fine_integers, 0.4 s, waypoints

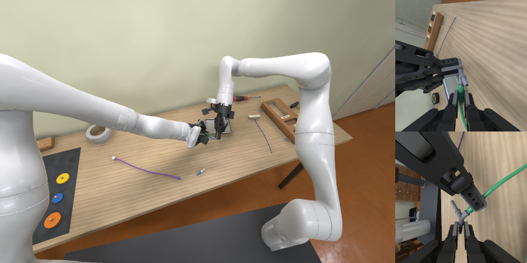R 477 -208 109, -58 27 -77, 81 4 -59, 10. L 491 -144 107, 30 -69 -66, -51 47 -72, 10. Camera 20 -15 702, 64 -13 -76, -20 -98 0
47719,-20844,10874,-17983,-17057,3268,1001,49099,-14420,10738,-9627,26424,-12695,961

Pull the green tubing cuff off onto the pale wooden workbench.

47496,-21392,10327,-16517,-15999,3440,3,50047,-13260,10402,-8834,24699,-14488,0
